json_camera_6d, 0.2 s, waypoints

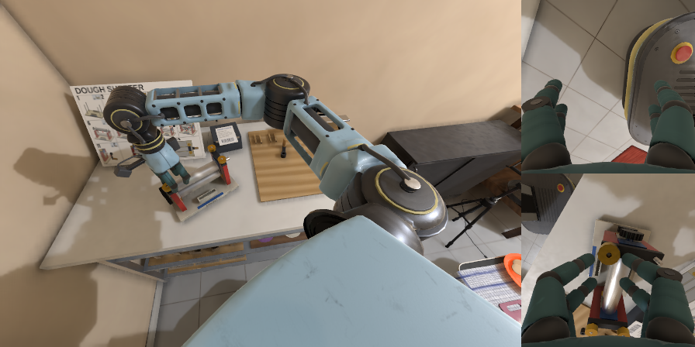R -245 19 497, 0 62 78, -77 -50 39, 33, tips 19 -24 131, 19 25 131, -19 24 131, -19 -24 131. L -237 805 613, 0 62 78, 72 -55 44, 112, tips 19 66 131, 19 -66 131, -19 -66 131, -19 66 131. Base. Head -44 52. Camera 1354, 0 -62 -78
{"right": {"position": [-0.245, 0.019, 0.497], "rotation": [-0.637, 0.604, -0.480, -0.771, -0.501, 0.392], "gripper": 0.033, "thumb": [0.019, -0.024, 0.131], "index": [0.019, 0.025, 0.131], "middle": [-0.019, 0.024, 0.131], "ring": [-0.019, -0.024, 0.131]}, "left": {"position": [-0.237, 0.805, 0.613], "rotation": [-0.698, -0.560, 0.447, 0.716, -0.545, 0.436], "gripper": 0.112, "thumb": [0.019, 0.066, 0.131], "index": [0.019, -0.066, 0.131], "middle": [-0.019, -0.066, 0.131], "ring": [-0.019, 0.066, 0.131]}, "base": [0.000, 0.000, 0.000], "head": [-0.774, 0.899]}

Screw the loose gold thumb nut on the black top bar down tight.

{"right": {"position": [-0.240, 0.004, 0.503], "rotation": [-0.637, 0.604, -0.480, -0.771, -0.501, 0.393], "gripper": 0.018, "thumb": [0.019, -0.019, 0.130], "index": [0.019, 0.017, 0.129], "middle": [-0.019, 0.015, 0.129], "ring": [-0.019, -0.014, 0.129]}, "left": {"position": [-0.237, 0.805, 0.613], "rotation": [-0.698, -0.561, 0.446, 0.716, -0.544, 0.437], "gripper": 0.112, "thumb": [0.019, 0.066, 0.131], "index": [0.019, -0.066, 0.131], "middle": [-0.019, -0.066, 0.131], "ring": [-0.019, 0.066, 0.131]}, "base": [0.000, 0.000, 0.000], "head": [-0.774, 0.899]}
